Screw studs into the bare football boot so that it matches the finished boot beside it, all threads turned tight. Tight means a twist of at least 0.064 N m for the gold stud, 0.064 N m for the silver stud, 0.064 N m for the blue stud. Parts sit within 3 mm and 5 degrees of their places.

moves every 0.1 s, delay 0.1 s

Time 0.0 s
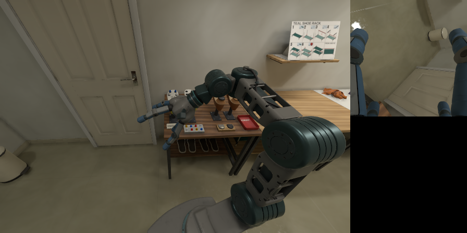C540 R485590342426567498471471591160t500407658i593500658m500593658r407500658e564554292

hold
R500497500
R500490500e500491500
R500482500e500482500
R500476500e500477501
R500475500e499478502
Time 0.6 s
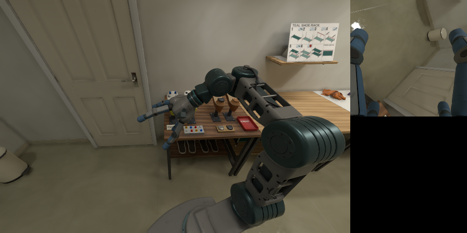C540 R485589342426567498471471591160t500407658i593500658m500593658r407500658e564555292

R500476500e499479501
R500482500e500479499
R500491500e501484497
hold
hold
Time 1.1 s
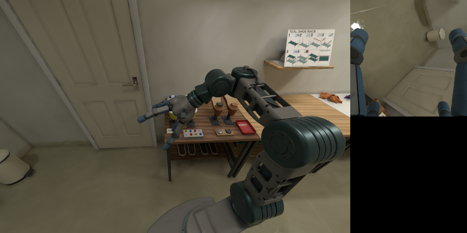C540 R485590342426567498471471591160t500407658i593500658m500593658r407500658e564554292

hold
hold
hold
B502500499
B509500494
B519500485
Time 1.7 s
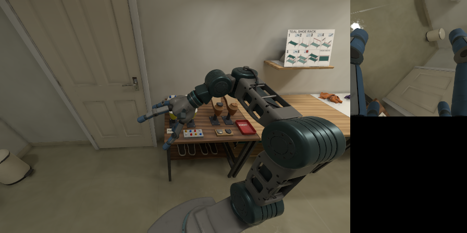C540 R485589342426567498471471591160t500407658i593500658m500593658r407500658e564554292

B531499476
B542499468
B550498463
R500500502 B557498458
B562497454
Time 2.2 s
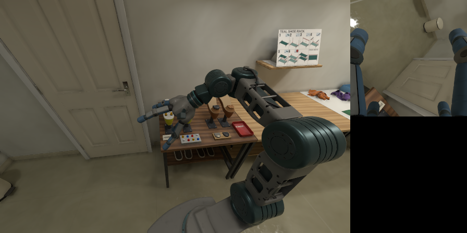C540 R485590342426567498471471591160t500407658i593500658m500593658r407500658e564554292

B565497453
B565497453
B563497455
B559497457
B554498462
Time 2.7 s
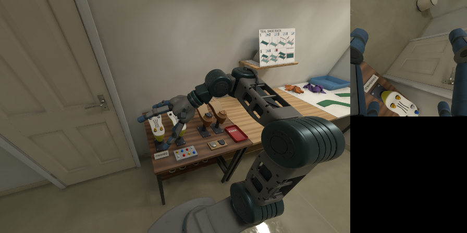C540 R486590342426567498471471591160t500407658i593500658m500593658r407500658e564554292

B546498468
B536499474
B526499481
R500499498 B514499491
hold
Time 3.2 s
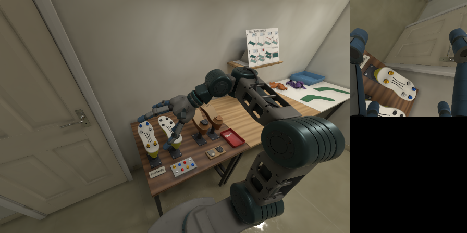C540 R486590342426567498471471591160t500407658i593500658m500593658r407500658e564554292

hold
hold
hold
hold
R500500499
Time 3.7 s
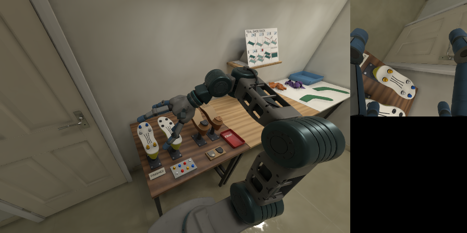C540 R485589342426567498471471591160t500407658i593500658m500593658r407500658e564554292

hold
hold
R501505501501499499500t500504500i496500500m500496500r504500500 B500500500
R502510502502498499500t500512500i488500500m500488500r512500500
R503517503504496498500t500512500
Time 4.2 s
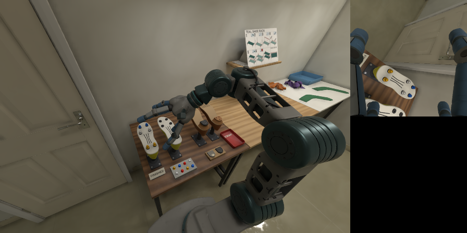C540 R485590342426568498470470591160t500408658i592500658m500592658r408500658e564554292

R504522504506495497500t500511499i489500499m500489499r511500499
R505529505507494495500t500511499i490500499m500490499r510500499
R507533505507493494500t500512500i489500500m500489500r511500500
R509535506507492493500t500513500i488500500m500488500r512500500
R511535506507493493500t500513500i488500500m500488500r512500500
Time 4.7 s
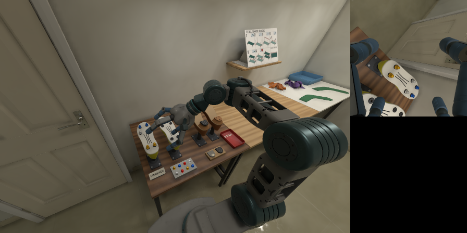C540 R488603344431572498459464584128t500428657i575500657m500575657r425500657e564554291

R512534505507493492500t500512500i488500500m500488500r512500500
R512534504506493492500t500512500i488500500m500488500r512500500
R513534505506493491500t500512500i488500500m500488500r512500500
R514533505505493491500t500512500i488500500m500488500r512500500
R516532503505493491500t500512500i488500500m500488500r512500500
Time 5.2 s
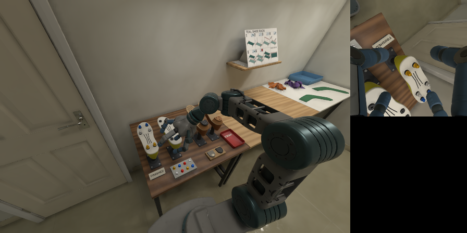C540 R494622347442581498444461573091t500447657i557500658m500557658r443500658e564554292

R517532502505493491500t500512500i488500500m500488500r512500500
R518532501505494490500t500512500i488500500m500488500r512500500
R519531500504494490500t500512500i488500500m500488500r512500500
R519530500504493490500t500512500i488500500m500488500r512500500
R519530501504493490500t500511500i488500500m500488500r512500500
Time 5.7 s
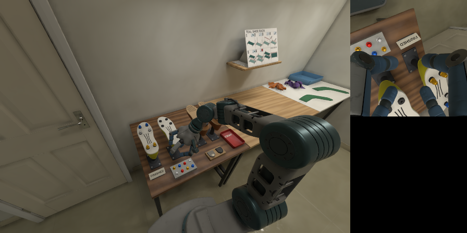C540 R504639348456590498429466562054t500466657i540500658m500540658r460500658e563554293

R519530503503493490500t500505500i488500500m500488500r513500500
R518529506503493489500t500503499i495500499m500495499r505500499
R518529508503493489500t500514494i481500491m500481491r519500491
R518528508503493489500t500504498i493500497m500493497r507500497e492505512
R519527508502493489500t500510495i482500492m500482492r518500492e491508512
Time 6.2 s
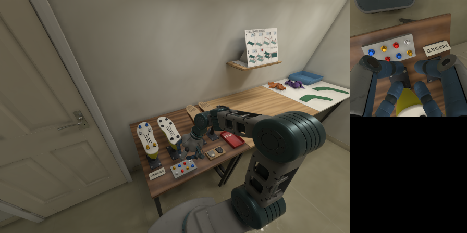C540 R514655350472596499417477550026t500479656i524500656m500524656r476500656e561555297

R520526507502493489500t500493504i506500505m500506505r494500505e491506513
R520525507502493489500t500501500i499500500m500499500r501500500
R519524506502493490500t500493504i510500505m500510505r490500505
R517520505501494491500i506500503m500506503
R514516503501495492500t500495502
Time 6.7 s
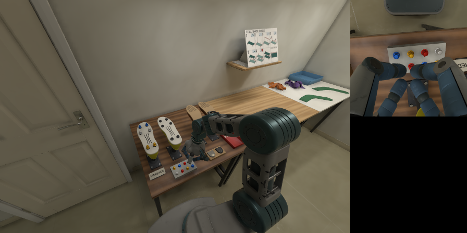C540 R525668354491600499408492538017t500482655i517500654m500518654r483500655e556558305

R510511503501497494500
R506507501501498497500
R503503501
R501501500500500499500
hold
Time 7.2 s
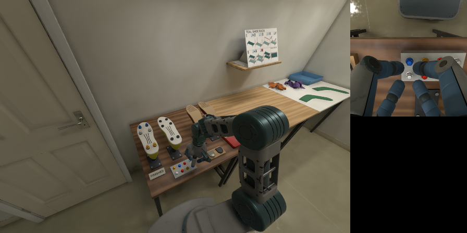C540 R530674355499600500405499532027t500477657i523500657m500523657r477500657e554559308

hold
hold
R499508500
R499517501
R498525501
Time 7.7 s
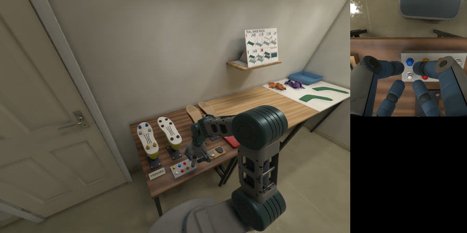C540 R530675356500600500405500533027t500477657i523500657m500523657r477500657e553560309

R498527500
R499524499
R500519500
R500514500
R500510500
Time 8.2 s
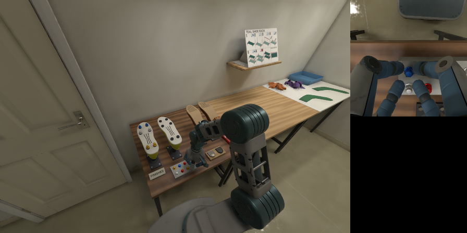C540 R529687356500600500405500533027t500477657i523500657m500523657r477500657e549564317

hold
hold
hold
R500501500
R500502500
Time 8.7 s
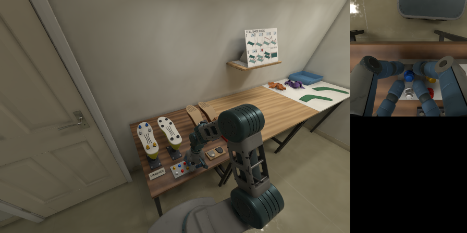C540 R529690356500600500405500533027t500477657i523500657m500523657r477500657e548565319

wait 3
R500501500
R500502500
hold
hold
Rt500512500i489500500m500489500r511500500
hold
Rt500502499i496500499m500496499r503500499
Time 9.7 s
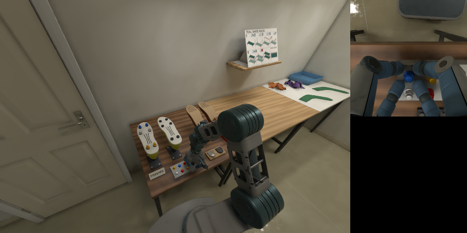C540 R529690356500600500405500533023t500479658i521500658m500521658r479500657e548566320

R500503500t500503497i493500495m500492495r508500495
Rt500507495i488500492m500486492r513500492
Rt500508496i487500493r514500493
R501499499m500487493
R501496499
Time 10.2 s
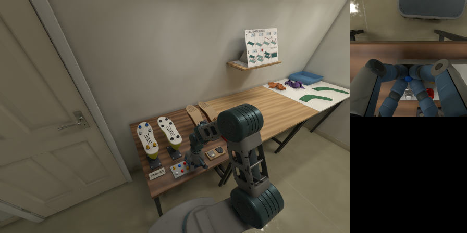C540 R529691356500600500405500533011t500486656i514500656m500515656r484500656e548566320

R500494500
hold
hold
R500500500
hold
R500498500
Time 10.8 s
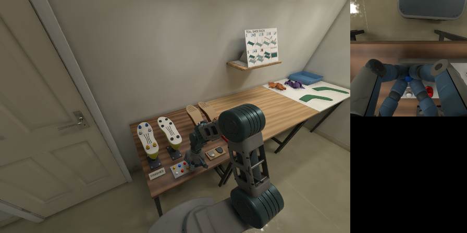C540 R529689356500600500405500533011t500486656i514500656m500515656r484500656e548565319

R500491500
R500482500501499500500
R500470499504495502500
R501461499507491503500
R501457498511489504500
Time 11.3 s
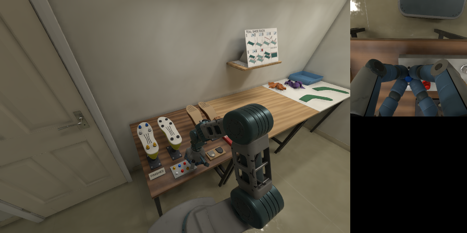C540 R529682355499600502405498530011t500486656i514500656m500515656r484500656e551561313

R501458498513489505500
R500461499514489505500
R501463499515489505500
R501463499515490504500
R500463499515491504500e517498454
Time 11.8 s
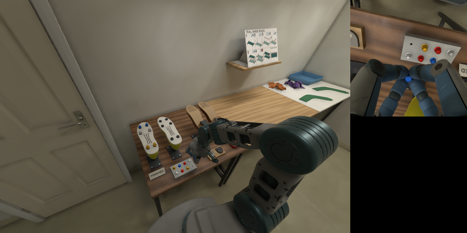C540 R529660356488596525401486508011t500486656i514500656m500515656r484500656e563554288

R498464501515490503500
R496466504515490502500
R489471513515489500500
R483478521514488499500
R474487530511487497500
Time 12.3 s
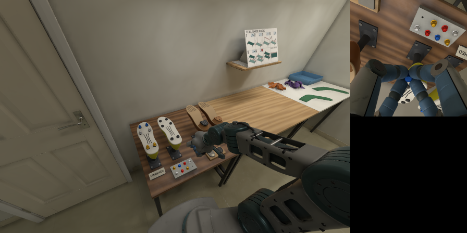C540 R527642358478586547403482486011t500486656i514500656m500515656r484500656e570554271

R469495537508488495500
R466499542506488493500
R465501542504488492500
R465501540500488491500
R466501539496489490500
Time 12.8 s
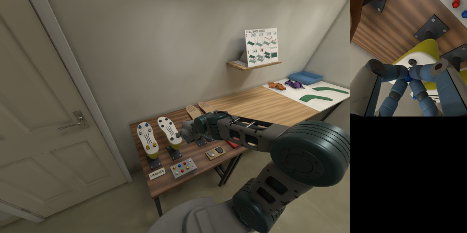C540 R511639377474581552408495462011t500486656i514500656m500515656r484500656e563554289

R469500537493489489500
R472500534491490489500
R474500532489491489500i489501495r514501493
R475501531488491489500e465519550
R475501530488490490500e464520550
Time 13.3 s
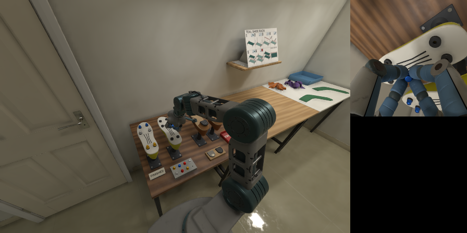C540 R496639395482592536417505445011t500486656i514500656m500515656r484500656e546558315

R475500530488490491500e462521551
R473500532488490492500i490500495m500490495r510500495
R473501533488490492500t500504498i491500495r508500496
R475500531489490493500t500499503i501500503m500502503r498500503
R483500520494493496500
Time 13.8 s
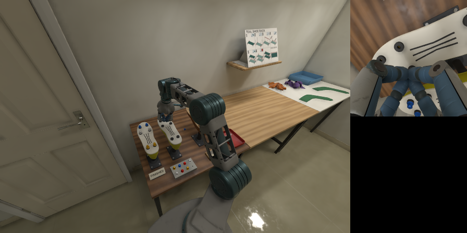C540 R483639410494599511429503429003t500489654i510500655m500511654r490500654e526569342

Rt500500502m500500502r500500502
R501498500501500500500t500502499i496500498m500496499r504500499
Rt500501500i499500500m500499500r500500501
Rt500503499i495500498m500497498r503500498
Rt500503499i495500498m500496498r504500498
